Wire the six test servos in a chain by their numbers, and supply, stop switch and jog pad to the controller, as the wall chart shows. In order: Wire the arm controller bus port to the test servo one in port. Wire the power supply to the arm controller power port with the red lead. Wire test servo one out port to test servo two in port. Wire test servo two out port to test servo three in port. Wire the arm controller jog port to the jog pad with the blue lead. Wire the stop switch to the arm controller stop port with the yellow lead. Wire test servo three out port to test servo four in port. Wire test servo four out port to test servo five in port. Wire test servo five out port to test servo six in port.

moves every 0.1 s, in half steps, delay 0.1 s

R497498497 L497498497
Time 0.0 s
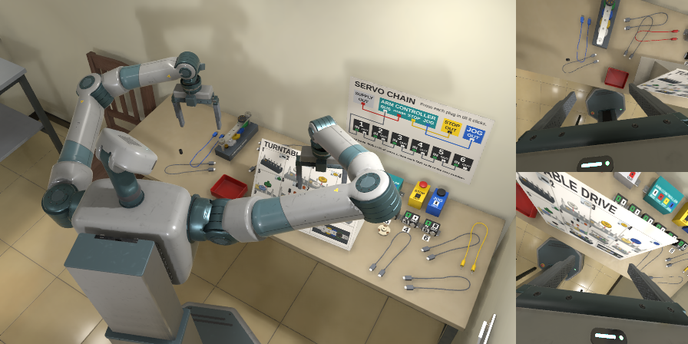C549 R530815502500600500598500482128e552726423 L427801571500600500598500482128e344753569

R497494497 L497496497
R497486497e502490504 L497488497e503490500
R498474499e502478504 L498474499e503478500
R498462499e503464505 L497460497e503464500
R498450499e502456504 L497450497e503454500
R497438497e500450503 L497440497e503448500
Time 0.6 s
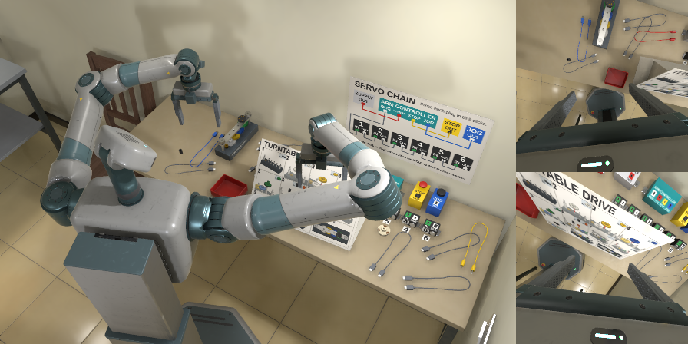C549 R530811502500600500598500482128e552722422 L427797571500600500598500482128e344749569

R497438497e500448503 L497440497e503446500
R497440497e500446503 L497440497e503446500
R497444497e502448504 L497444497e503448500
R498446499e502450504 L498446499e503450500
R498448499e502452504 L498448499e503452500
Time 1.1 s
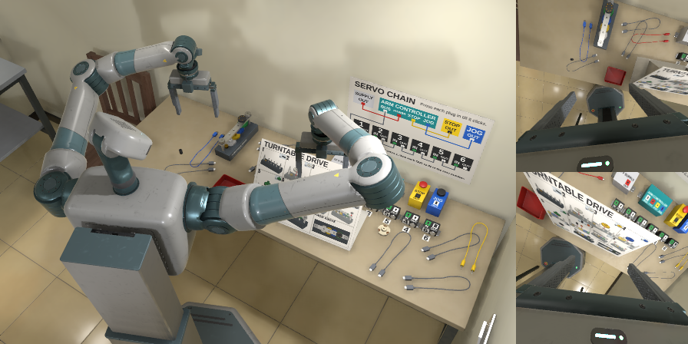C549 R530798502500600500598500482128e551710422 L427785571500600500598500482128e344737569

R497448497e502452504 L498448499e503452500
R497448497e502452504 L497450497e503452500
R497448497e502452504 L497448497e503452500
R497450497e503454505 L497450497e503454500
R497448497e503452505 L497448497e503452500
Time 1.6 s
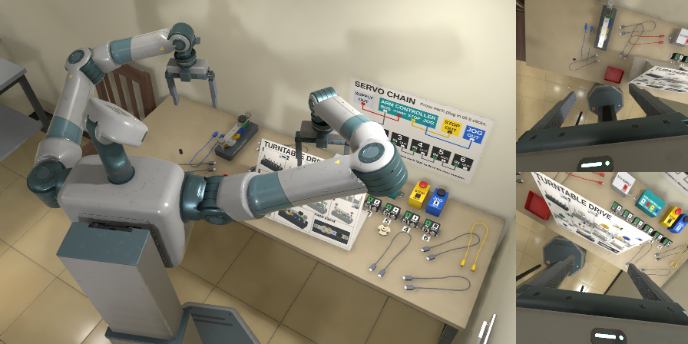C549 R530787502500600500598500482128e551699422 L427774571500600500598500482128e344726569

R497448497e503452505 L497448497e503452500
R497448497e502452504 L497448497e503452500
R497450497e502454504 L497450497e503454500
R497450497e502454504 L497450497e503454500
R497450497e503454505 L497452497e503454500
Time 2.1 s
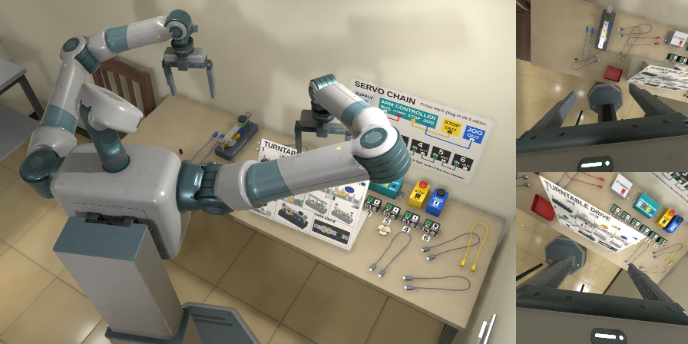C549 R530776502500600500598500482128e551689422 L427763571500600500598500482128e344715569

R498448499e503452505 L497448497e503452500
R498448499e503452505 L496450499e503452500
R497456497e505456507 L496456499e502456501
R497468497e505464507 L497468497e502466501
R497482497e505480507 L497482497
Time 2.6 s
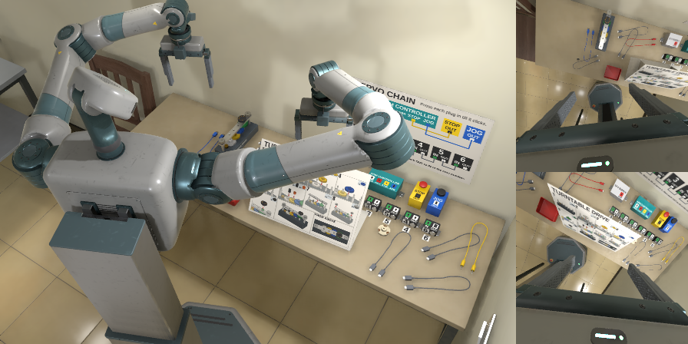C549 R530765502500600500598500482128e552676422 L427751571500600500598500482128e344703569

hold
hold
hold
B501501499
B505506494
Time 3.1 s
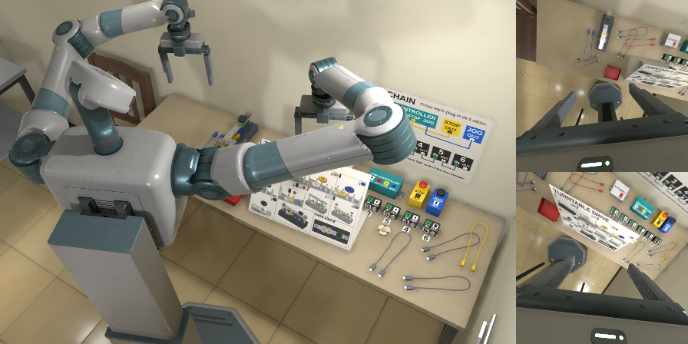C549 R530764502500600500598500482128e552675423 L427750571500600500598500482128e344702569

B512515487
B520523480
B526531474
B532537468
B537542462
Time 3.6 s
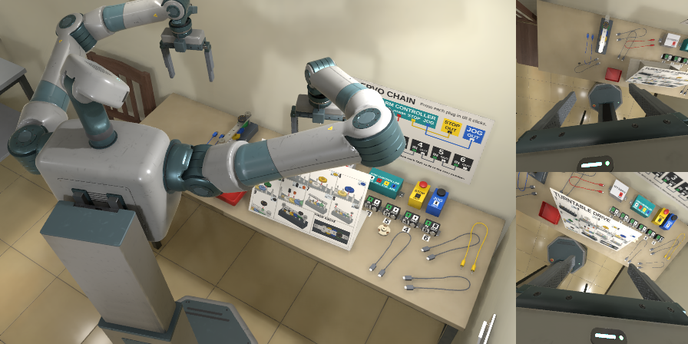C549 R526764503500600500597500476128e543675424 L427750578500600500597500476128e343702582

B541546458
B543548456
B544549455
B543549456
B541547458
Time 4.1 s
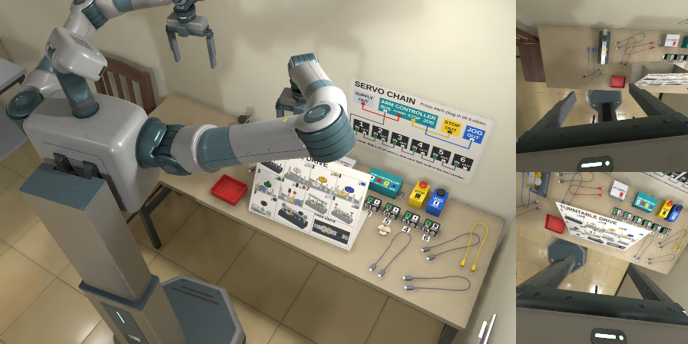C549 R514764510500600500592500460128e515675428 L430750601500600500592500460128e350702622

B539544461
B535540464
B529534469
B522526476
B516519484
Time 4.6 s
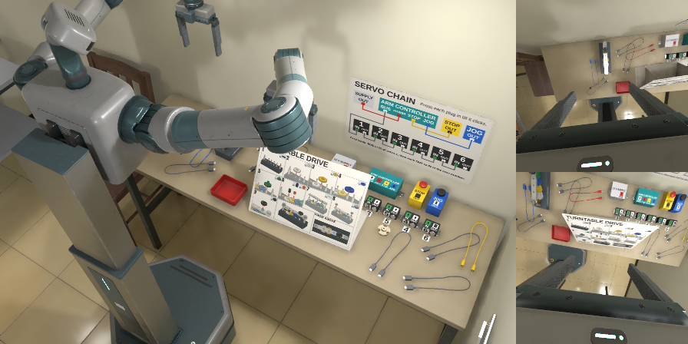C549 R506764517500600500585500448128e497675434 L434750618500600499585500448128e357702647

B509511491
hold
hold
hold
hold
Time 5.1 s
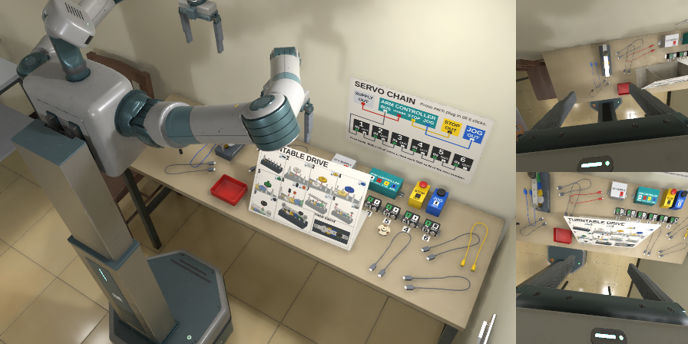C549 R505764518500600500584500446128e494675435 L435750620500600500584500446128e358702651

hold
hold
hold
hold
hold
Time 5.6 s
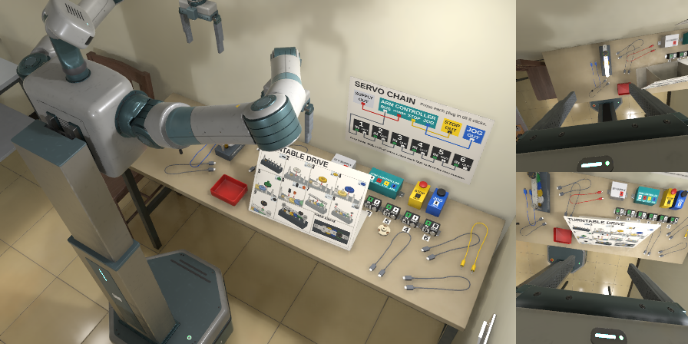C549 R505764518500600500584500446128e495675436 L435750621500600500584500446128e358702651

hold
hold
hold
hold
L496498499
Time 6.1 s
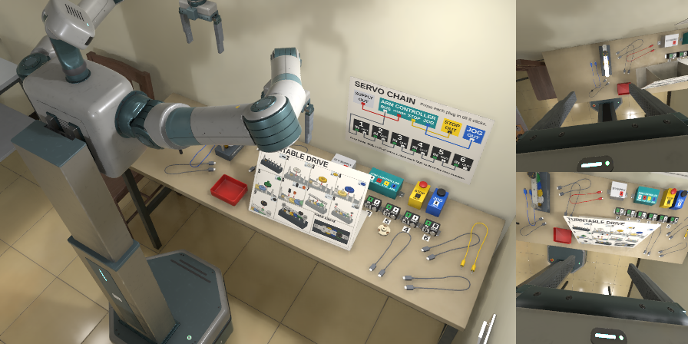C549 R505764518500600500584500446128e494675436 L436750620500600500584500446128e358702651

L496500492497500500500
L494500485493500499500
L494502476488498498500e495504503
L493502471484496497500e488500505
L491502464481496497500e488500505
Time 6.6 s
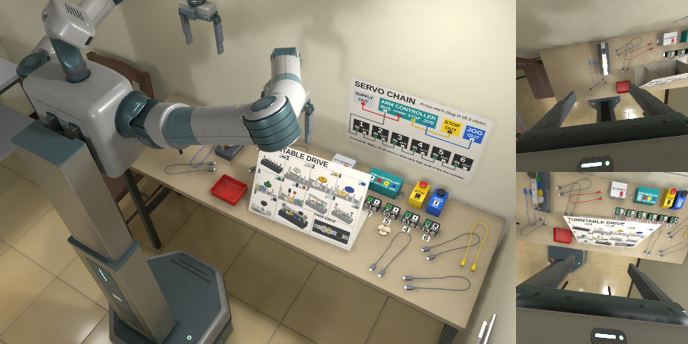C549 R505764518500600500584500446128e495675436 L435751618500600495584497447128e357702651

L490502455476494498500e488502505
L491500445471494497500e484504507
L489496439466492497500e479504509
L487490432461490496500e475504511
L486484426457486498500e471508512
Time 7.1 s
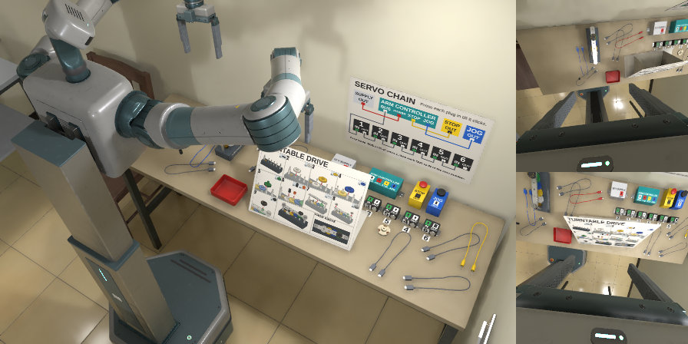C549 R505764518500600500584500446128e494675436 L434751609502598478586487451128e354702652

L486476420452484499500e471510512
L487468419448480500500e471512512
L490458416445476501500e466508513
L493446418442472504500e463510513
L496432424438470505500e460510513
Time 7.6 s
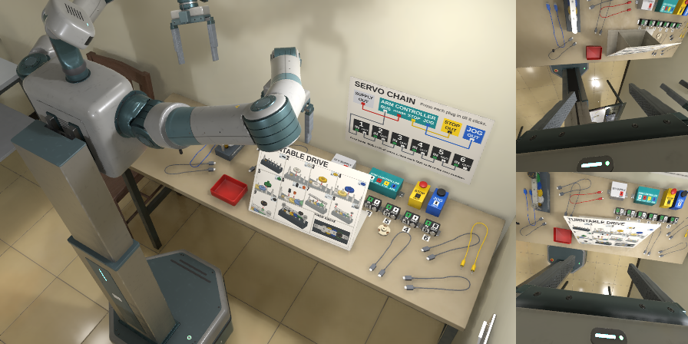C549 R505764518500600500584500446128e495675436 L432745590509582443592472474128e345703656

L500422432435466509500e460514513
L505412441431462510500e454514514
L512404455427460515500e452518514
L517398473426456519500e453518513
L525396492425454524500e451516511
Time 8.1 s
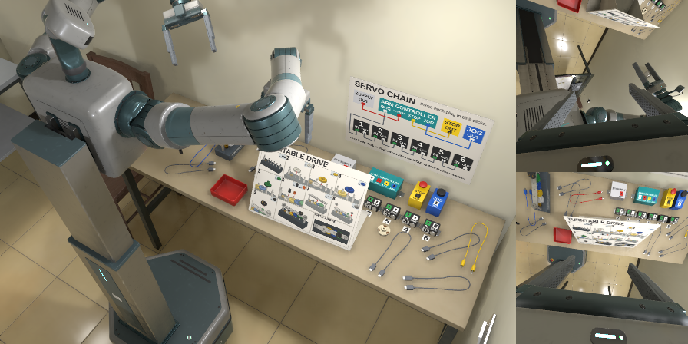C549 R505764518500600500584500446128e495675436 L433727576523547415596477514128e335705659

L534398513424450528500e450512510
L540406533423448530500e444516511
L545416556422446534500e445518509
L547432578423444540500e447520508
L546450598423444542500e442518507
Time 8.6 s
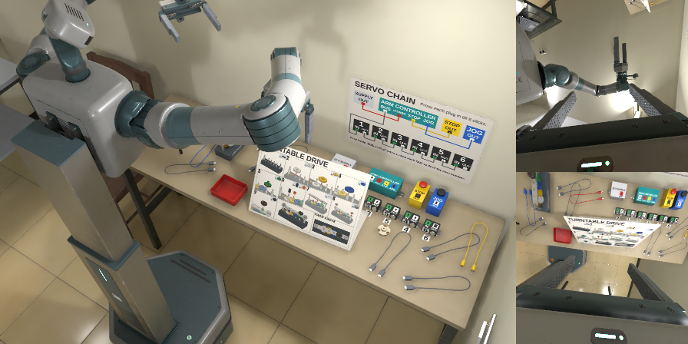C549 R505764518500600500584500446128e495675436 L442707582552506415583519552128e323707661

L543472611425444546500e441516505
L536500622425444549500e442518504
L528524628425446552500e441516502
L517552629425448555500e442516501
L504574626428450557500
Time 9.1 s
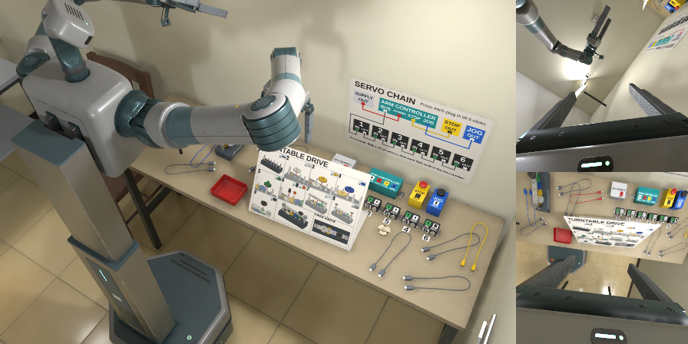C549 R505764518500600500584500446128e495675436 L451705607584491446541575551128e310710662

L491596617429450560500
L474612606430452562500
L458626590433456561500e447510495
L444634573436460561500e451504493
L431640552437464562500e454504493
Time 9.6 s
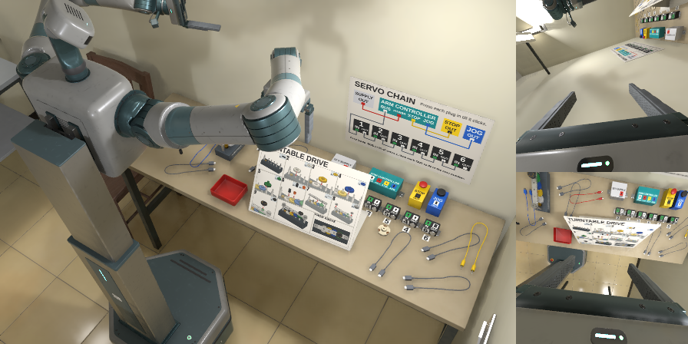C549 R505764518500600500584500446128e495675436 L448728632597514478487599508128e298713661

L419638534440466562500e454506493
L409634515443470562500e457504492
L402628499446472559500
L396616484448476556500
L395604472452480554500
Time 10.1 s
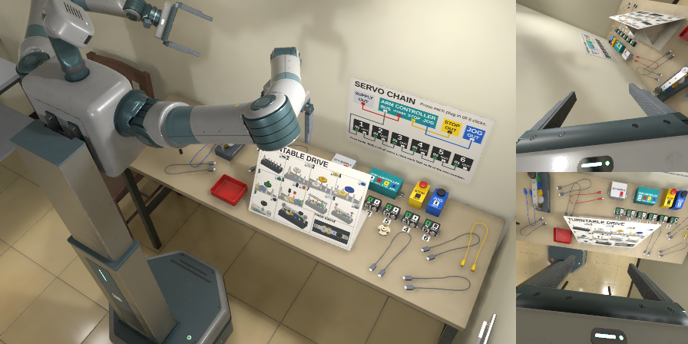C549 R505764518500600500584500446128e495675436 L432755638587547487452579463128e290715659

L396590462455484551500
L398578456457486548500
L403566450460488545500
L409552450464490540500
L419542450468492536500
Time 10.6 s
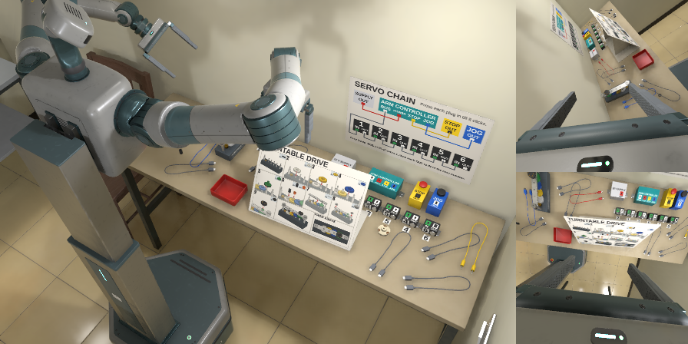C549 R505764518500600500584500446128e495675436 L408776629565572476435535432128e280715657

L426532454472494531500
L437524457475496526500
L444518464481498523500
L455512470485498518500
L467508477488498514500
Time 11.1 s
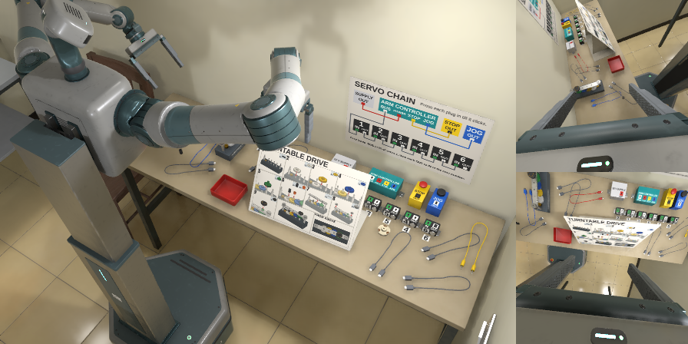C549 R505764518500600500584500446128e495675436 L395783621551578464434509425128e277716656

L477504484491500508500
hold
hold
hold
hold
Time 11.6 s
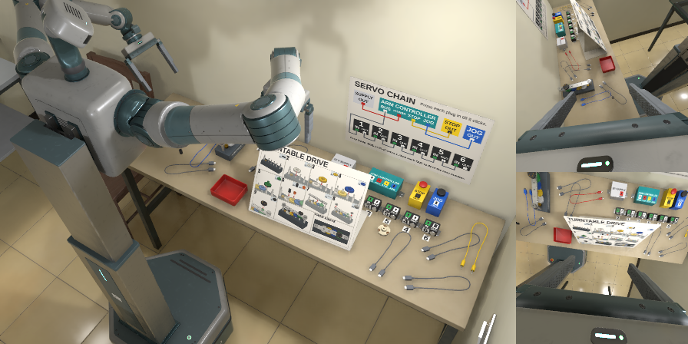C549 R505764518500600500584500446128e495675436 L390784618546579459434500425128e275717655

hold
hold
L497496497
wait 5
R496502499502498501500
R496506499503496503500
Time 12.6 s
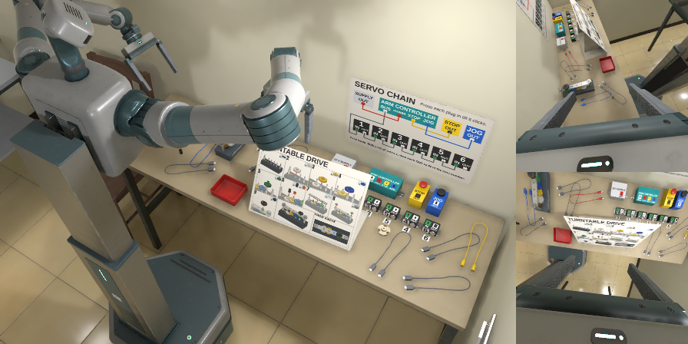C549 R505764518500600500584500446128e495675436 L390784618546579460434500425128e275717655

R494510500506496505500
R493512502508494506500e506534487
R491516505511492509500e507544482
R488520508512488510500e510550482
R487522513512486510500e514552486
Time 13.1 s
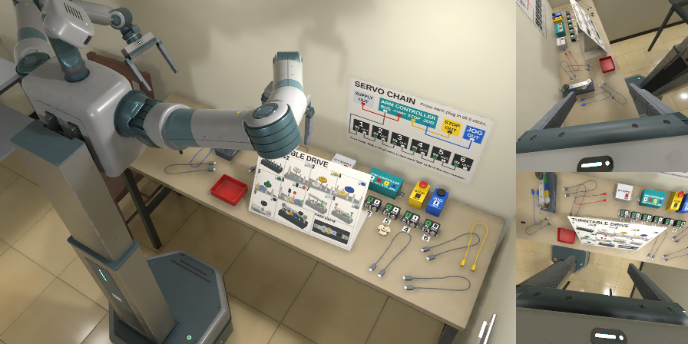C549 R504766519496600504586506449128e495680433 L390784618546579460434500425128e275717655

R484526516514484512500e516558487
R482528521517482511500e517566489
R477530528520480514500e519572490
R473532535523476514500e521578494
R468534541523474514500e524582502
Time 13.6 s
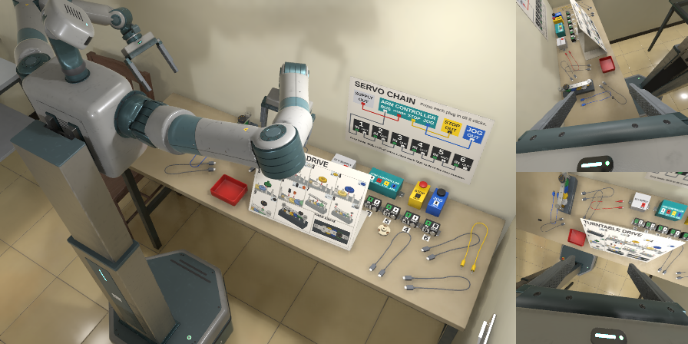C549 R500773524484597516591521464128e499695429 L390784618546579460434500425128e275717655

R465534549523470514500e528584510
R461530556524468512500e530586520
R456528562527464512500e531584528
R451524568528462510500e533582535
R447522573529460509500e534576547
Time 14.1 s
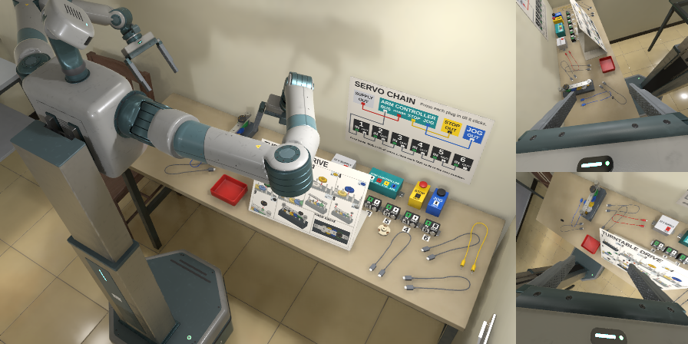C549 R494780534470592527593534488128e504710432 L390784618546579460434500425128e275717655

R444518576528460507500
R440514578527458505500
R439508579529456503500e535560571
R437504578527456502500e534548575
R437500578527456499500e533532582
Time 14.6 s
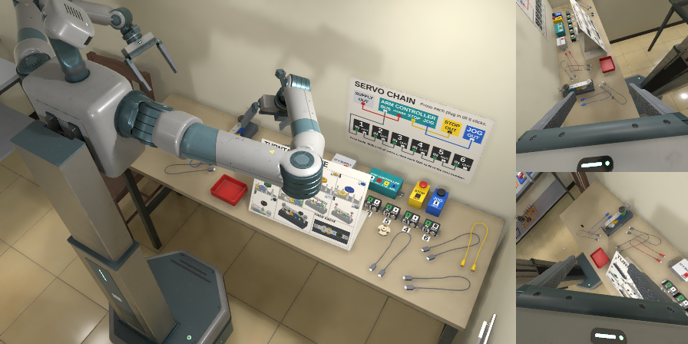C549 R481784553454582534588537530128e512727446 L390784618546579460434500425128e275717655

R436498574525454498500e532526587
R437494570527454496500e528514591
R439494564525456495500e525504589
R443492559522458492500e523496585
R446492552521460491500e519492586
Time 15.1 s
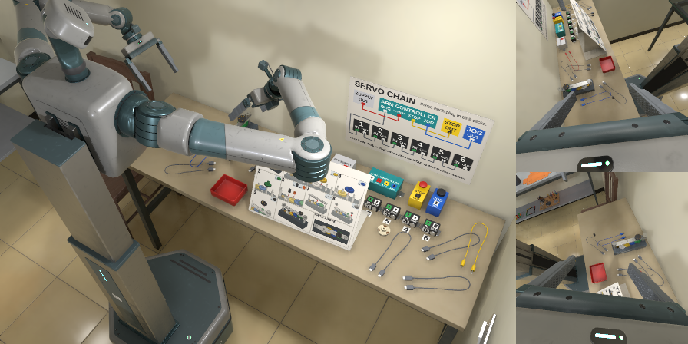C549 R469784567445577532574527561128e517730461 L390784618546579460434500425128e275717655

R450490547518462491500e516488584 L497498497
R454492542516464490500e514480577
R459492536516466490500e509480573
R464494530515470489500e506478568
R470492527513472490500e505472559
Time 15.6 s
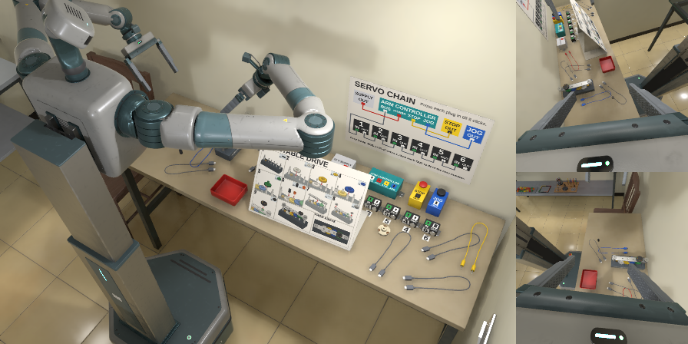C549 R459783578442578526554513583128e521727479 L390784618546579460434500425128e275717655

R474494522511476491500e503470555
R479494516509480492500e501472548
R483496514506482492500e501480540
R487496510505486494500e499484533
R491496508504490495500e499488526
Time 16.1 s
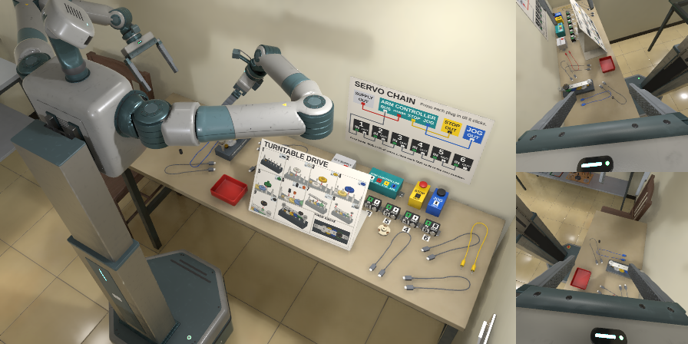C549 R453782583443580521538503592128e522721489 L390784618546579460434500425128e275717655

R493496505503494497500e499490520
hold
R497498497501498498500
hold
hold
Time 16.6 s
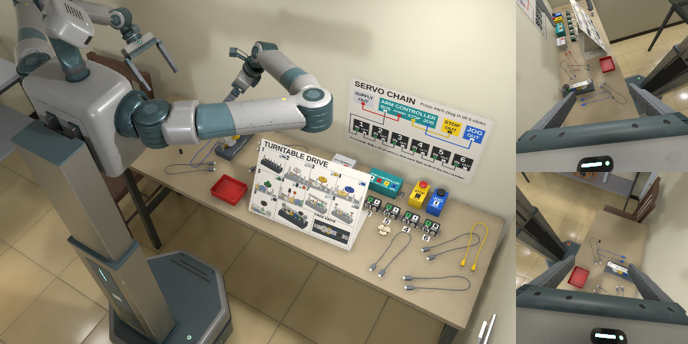C549 R452782585444581520534500594128e522719493 L390784618546579460434500425128e275717655

hold
hold
hold
R498498499
R497498497
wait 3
R498498496498500496500 L498498499500496503484
R499502492496498492493 L500496500502492504460
R496518486496496483500 L499496502503486505472
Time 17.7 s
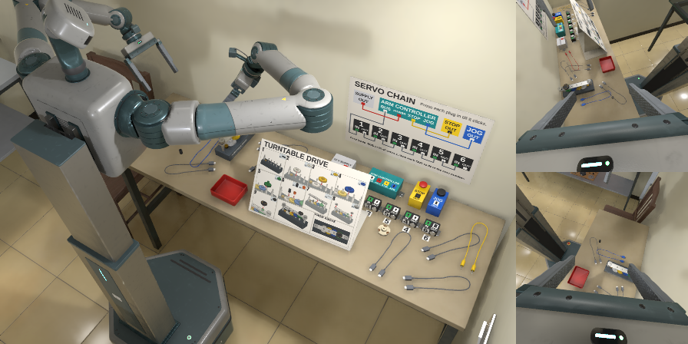C549 R452782584445581519533500594128e522719493 L390784618546579460435500424098e275716655

R494538479494494476484 L500496503505482504476
R493568471490492468500 L500496503505482504500
R493590465490490463492 L500496503503484503497e503480500
R491610461488488458500e493512570 L500496503502488504500
R491622458489488457492e489518582
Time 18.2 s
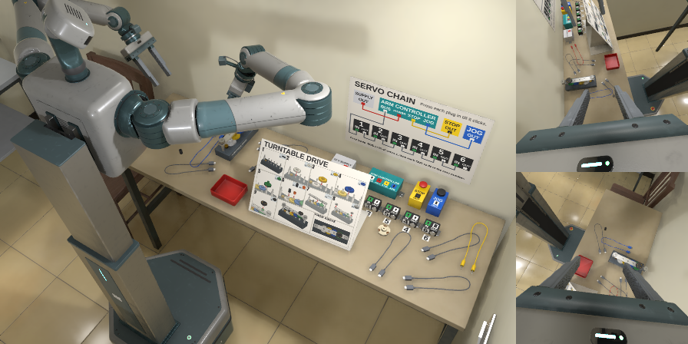C549 R451792580460591512529500596104e521718499 L390783619548581467444500417060e275714655

R489626457489488457500 L498498499
R489626457490490455491
R491624458492490454500
R491624458492488454492
R487622463492488454500
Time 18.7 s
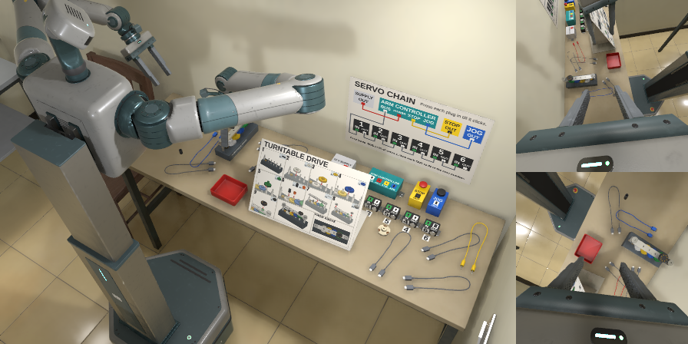C549 R449823570494600501520500598078e516730523 L390783619548582469446500416060e276712655

R483616470493488455492
R473604485494488454500
R462592502496488455491e390594640
R447576526497488453500
R433560546497490453492
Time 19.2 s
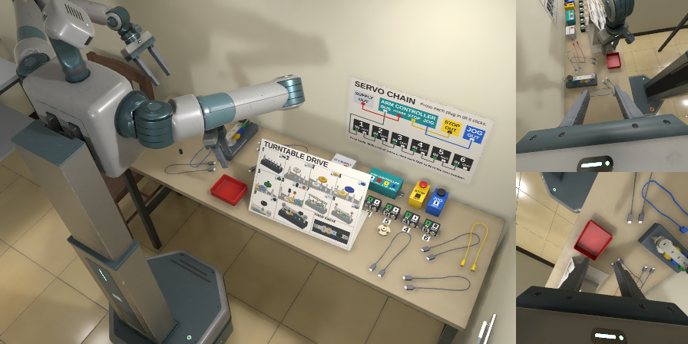C549 R445845566525597497512501599062e503747546 L390783619548582469446500416060e276712655

R420548561497490453500
R415540570499488455493
R417540568499488457500
R427542562500490463497
R442546548500492472500
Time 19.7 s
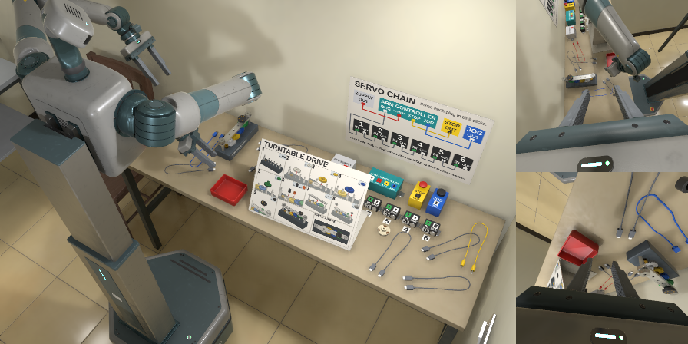C549 R427858581559581498503501600044e459766577 L390783620548582469446500416060e276712655

R459550536502494478500
R476552522503496487500
R489548509
R497538503
R501526498
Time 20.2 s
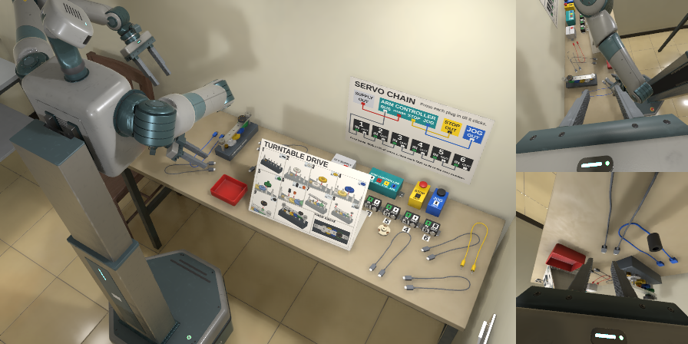C549 R420868588569572500500500600044e444774579 L390783619548582469446500416060e276712655

R501514498
hold
hold
hold
hold
hold
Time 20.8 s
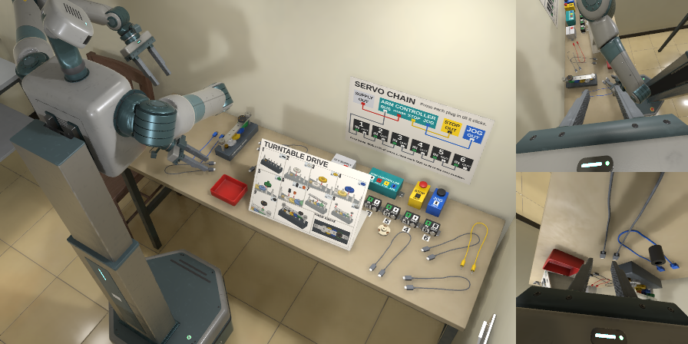C549 R420871588569572501499500600044e443776578 L390783619548582469446500416060e276712655

L502498494
R503498497
Re496494505 L502498494
hold
hold
hold
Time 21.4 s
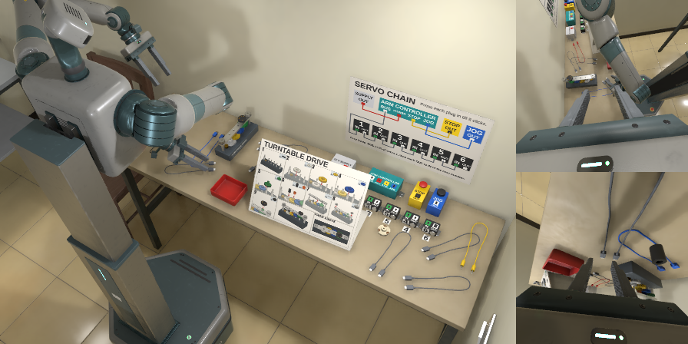C549 R420871588569572501499500600044e443775578 L390783619548582469446500416060e276712655

R504506498500500500492
R508514496500500500483
R513526497
R515532497500500500482 L503498497
R513532497
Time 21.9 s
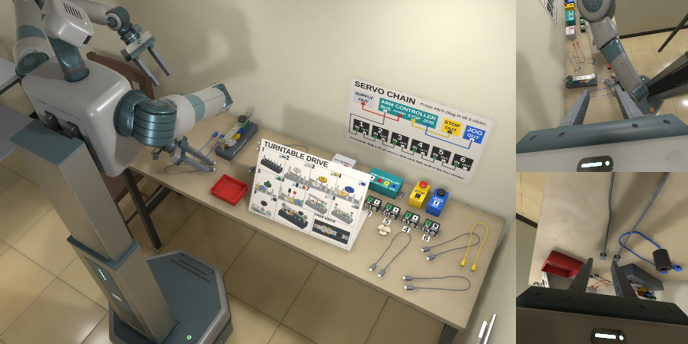C549 R422875588569572500500500600044e443777577 L390783619548582469446500416060e276712655

R510526498
R504518498
R503510497
hold
hold
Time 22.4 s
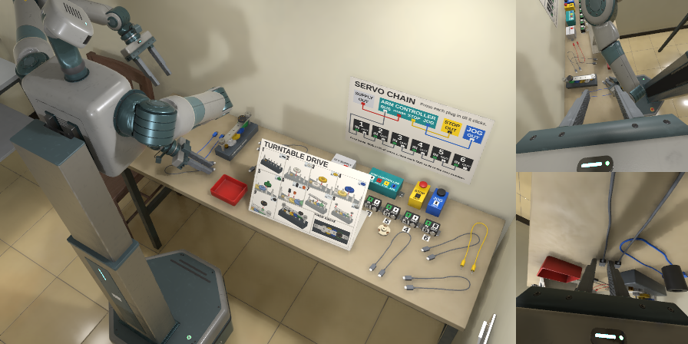C549 R423879588569572500500500600026e443779576 L390783619548582469446500416060e276712655

R503502497500498500474
hold
hold
hold
hold
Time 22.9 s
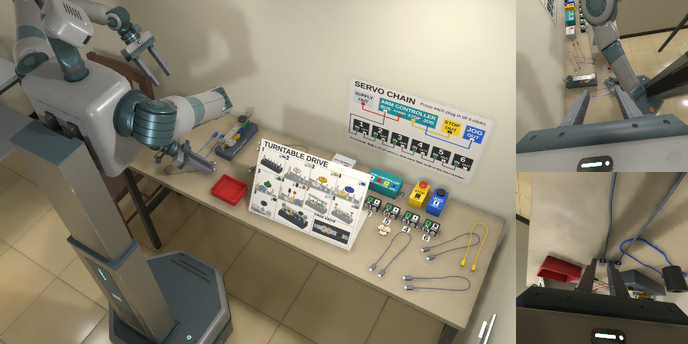C549 R423879588570572501499500600026e443779576 L390783619548582469446500416060e276712655

hold
L501498496
hold
hold
hold
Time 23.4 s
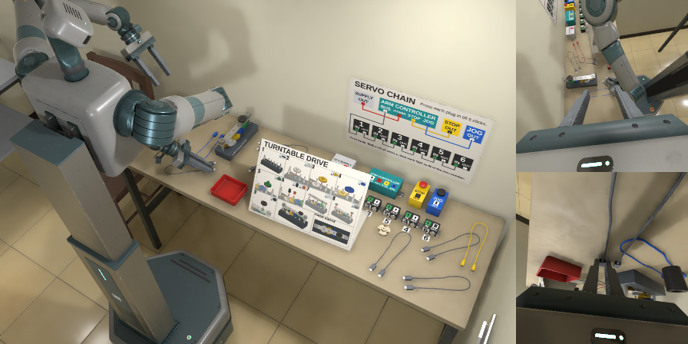C549 R423879588570572501499500600014e443779576 L390783619548582469446500416060e276712655

R501494496
R501486496
R501466496500502503500
R501448496500504506500
R501426496499506510500
R504408493500508516500e561434514
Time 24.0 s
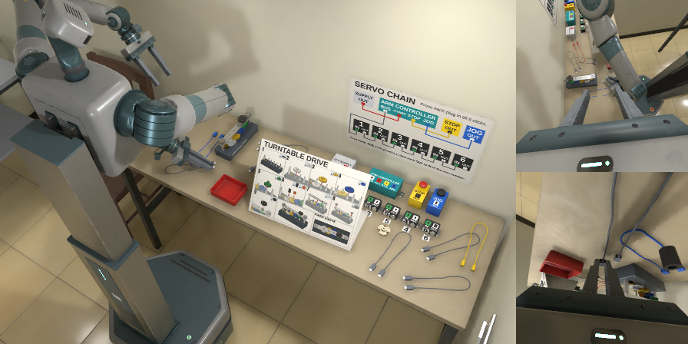C549 R423871587567574500500500600014e448775577 L390783619548582469446500416060e276712655

R505390491499512523500
R507380488501516530500
R509374486502518535500
R510370485502520538500
R508368484503520539500 L502502494
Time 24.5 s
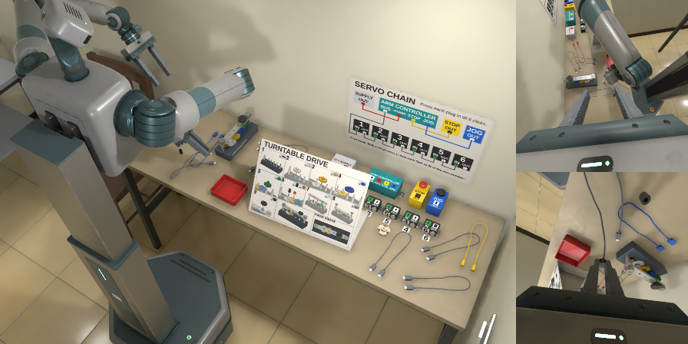C549 R424846586548587495511500599014e470756575 L390783619548582469446500416060e276712655

R507366485505520541500 L501510493500500500504
R506366487506520539500e607412441 L503528487
R507366488506520539500 L503546481500500500507
R507364488508520540500 L507572472
R506364490509520539500 L510594466500498500509
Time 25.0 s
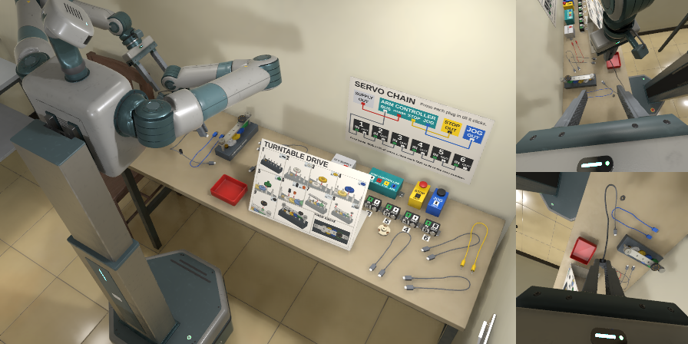C549 R426817583519598495526500597013e493738562 L391790617548582469446499416071e278716656

R505362491511520540500 L511612459
R504362493512518539500 L512622455501500498508
R500360494513518540500 L512626455
R495360496515518538500 L514626455503500500509
R493360499515520538500 L521622453e554590504
